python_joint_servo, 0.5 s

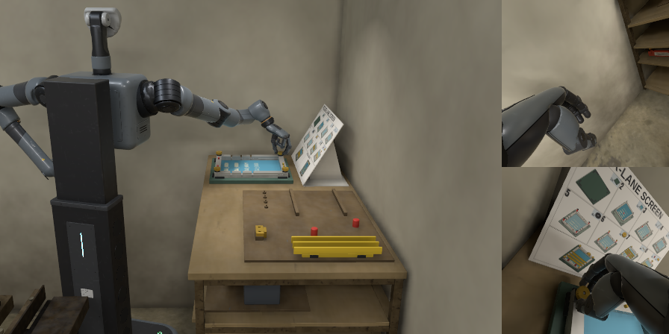R joints 57 33 -32 26 16 -82 97, 678 -524 945, 0 0 -100, -9 -100 0, 21, tips 15 27 123, 25 65 125, 6 65 124, -14 43 56. L joints 20 85 -100 124 -37 -50 124, 290 261 787, 1 0 -100, -100 0 -1, 30, tips 17 -24 124, 26 -70 125, 6 -70 125, -13 -41 66. Torso joints 737. Base. Camera -1523 -905 1597, 92 22 -31, 23 -97 1
right.servo_j([0.997, 0.576, -0.562, 0.452, 0.277, -1.432, 1.687])
right.gripper.move(0.021)
right.move_thumb(0.015, 0.027, 0.123)
right.move_index(0.025, 0.065, 0.125)
right.move_middle(0.006, 0.065, 0.124)
right.move_ring(-0.014, 0.043, 0.056)
left.servo_j([0.356, 1.478, -1.746, 2.171, -0.653, -0.867, 2.166])
left.gripper.move(0.030)
left.move_thumb(0.017, -0.024, 0.124)
left.move_index(0.026, -0.070, 0.125)
left.move_middle(0.006, -0.070, 0.125)
left.move_ring(-0.013, -0.041, 0.066)
torso.move(0.737)
base.move(0.000, 0.000, 0.000)

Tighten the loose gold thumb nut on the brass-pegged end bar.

right.servo_j([0.969, 0.590, -0.549, 0.507, 0.269, -1.441, 1.672])
right.gripper.move(0.031)
right.move_thumb(0.016, 0.023, 0.123)
right.move_index(0.025, 0.070, 0.125)
right.move_middle(0.006, 0.069, 0.124)
right.move_ring(-0.014, 0.042, 0.061)
left.servo_j([0.356, 1.478, -1.746, 2.171, -0.653, -0.868, 2.166])
left.move_middle(0.006, -0.070, 0.124)
